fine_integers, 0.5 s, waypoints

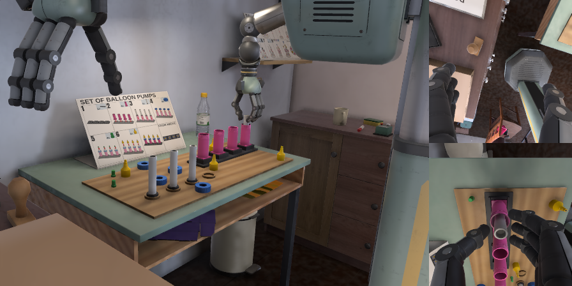R 449 -535 134, -3 2 -100, -99 14 3, 32, tips 0 -25 144, 23 20 146, 0 24 147, -23 20 146. L 333 353 323, 0 0 -100, 0 -100 0, 126, tips 0 76 145, 23 -74 147, 0 -74 147, -23 -74 147. Base. Camera -74 724 398, 44 -86 -26, -88 -47 5
44875,-53549,13364,20537,-23606,-534,3195,0,-2525,14446,2303,2039,14592,0,2440,14691,-2303,2005,14588,33309,35262,32335,-31413,-13,33,12610,0,7575,14486,2303,-7408,14653,0,-7409,14653,-2303,-7408,14653,0,0,0

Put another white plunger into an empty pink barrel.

44869,-53283,14272,20541,-23609,-531,3633,0,-2739,14435,2303,2559,14655,0,2579,14687,-2303,2477,14609,33294,35280,32330,-31421,-12,37,12610,0,7574,14486,2303,-7409,14653,0,-7409,14653,-2303,-7408,14653,-4,0,4
